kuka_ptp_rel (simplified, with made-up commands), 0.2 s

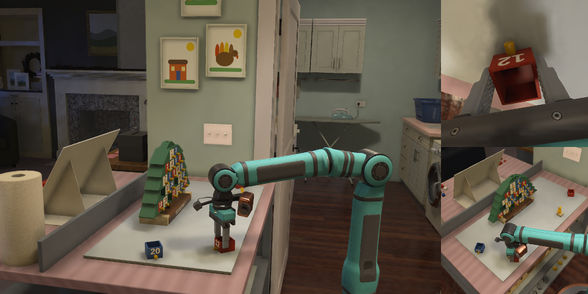R joints -32 -7 104 0 84 167, 502 273 44, 0 -1 -100, 70 -71 0, 49. Base. Camera 71 1576 638, 31 -93 -19, -95 -32 2

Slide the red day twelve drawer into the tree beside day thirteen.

PTP_REL {A1 1.37, A2 0.06, A3 -0.53, A4 -0.02, A5 0.46, A6 -7.10}
GRIP(43.6)
